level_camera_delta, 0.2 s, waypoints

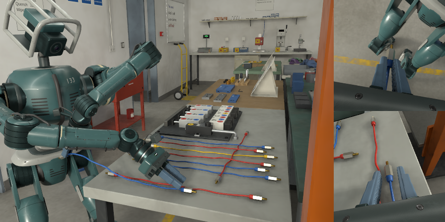R 24 433 782, 77 56 -31, -37 0 -93, 29. L -369 394 943, -48 85 20, 42 2 91, 10. Base. Camera 469, -1 26 97, 100 3 0

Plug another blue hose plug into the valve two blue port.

R502516503500499500500 L500500500500500500490 B500500500
